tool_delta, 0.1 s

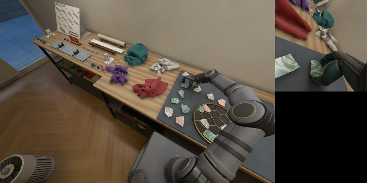R 370 607 484, 0 100 0, -40 0 92, 43, tips 13 12 104, 18 68 105, 4 67 106. Base. Camera 636, 0 82 57, 100 0 0

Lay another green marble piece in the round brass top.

R500500499500500500484t500510499i500494500m500496499 B500500500
